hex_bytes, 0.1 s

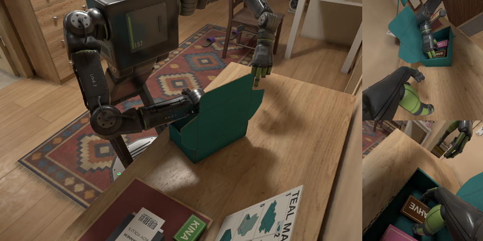R 123 732 765, 1 100 0, 82 -1 57, 59, tips 15 8 125, 24 82 125, 6 82 126, -10 42 57, -22 41 51. L 284 615 937, 0 100 -1, 27 1 96, 69, tips 15 -5 125, 24 -89 126, 7 -89 126, -10 -40 65, -21 -39 59. Base. Camera 752, -2 67 75, 100 3 0

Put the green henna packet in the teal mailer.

8087FF7D380080080063180080080080080080080080080080080080080080080080080080080080080047C800800800800800800800800800800800800800800800800800800
